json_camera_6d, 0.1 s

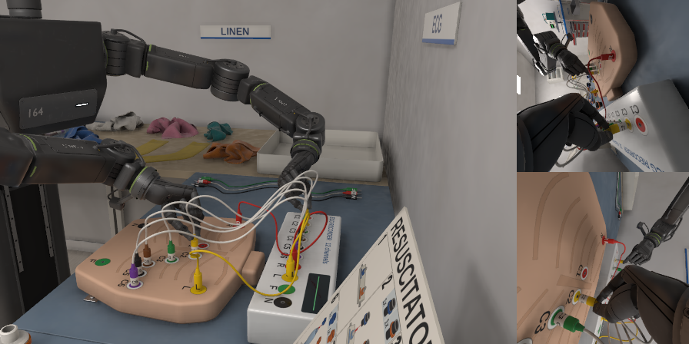R -119 114 788, 45 80 -39, 79 -17 59, 0, tips 12 32 104, 14 45 105, 6 37 55, -8 34 49, -18 33 44. L 94 68 875, 36 80 -48, 89 -15 43, 0, tips 12 -32 104, 14 -46 105, 5 -37 54, -8 -33 49, -18 -34 44. Base. Camera 431, 0 -95 -30
{"right": {"position": [-0.119, 0.114, 0.788], "rotation": [-0.406, 0.573, 0.712, 0.793, -0.166, 0.586], "gripper": 0.000, "thumb": [0.012, 0.032, 0.104], "index": [0.014, 0.045, 0.105], "middle": [0.006, 0.037, 0.055], "ring": [-0.008, 0.034, 0.049], "little": [-0.018, 0.033, 0.044]}, "left": {"position": [0.094, 0.068, 0.875], "rotation": [-0.274, 0.578, 0.768, 0.892, -0.146, 0.428], "gripper": 0.000, "thumb": [0.012, -0.032, 0.104], "index": [0.014, -0.046, 0.105], "middle": [0.005, -0.037, 0.054], "ring": [-0.008, -0.033, 0.049], "little": [-0.018, -0.034, 0.044]}, "base": [0.000, 0.000, 0.000]}

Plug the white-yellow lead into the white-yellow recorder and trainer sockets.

{"right": {"position": [-0.119, 0.123, 0.788], "rotation": [-0.409, 0.571, 0.712, 0.794, -0.162, 0.586], "gripper": 0.000, "thumb": [0.014, 0.048, 0.097], "index": [0.017, 0.028, 0.097], "middle": [0.006, 0.038, 0.053], "ring": [-0.008, 0.035, 0.047], "little": [-0.018, 0.034, 0.043]}, "left": {"position": [0.097, 0.075, 0.879], "rotation": [-0.275, 0.575, 0.771, 0.891, -0.148, 0.428], "gripper": 0.000, "thumb": [0.015, -0.048, 0.098], "index": [0.017, -0.029, 0.097], "middle": [0.005, -0.038, 0.053], "ring": [-0.008, -0.034, 0.048], "little": [-0.017, -0.034, 0.044]}, "base": [0.000, 0.000, 0.000]}
